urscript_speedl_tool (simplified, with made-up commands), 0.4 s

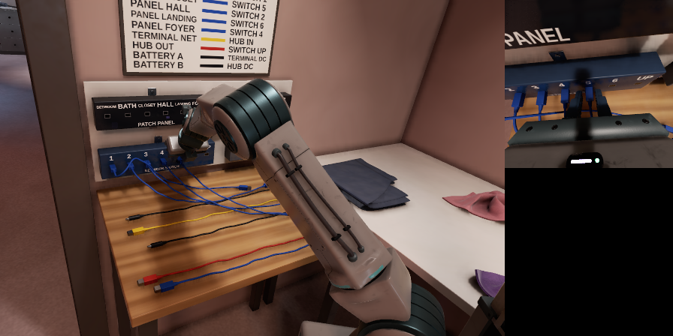R -176 441 901, -34 72 60, 87 -1 49, 24. Base. Camera 555, 5 45 89, 99 -11 0

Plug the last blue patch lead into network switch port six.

speedl(in_tool([-0.114, -0.028, -0.150, 0.35, -0.03, -0.32]), a=5)
rq_move(200)
set_base([0.000, 0.000, 0.000])
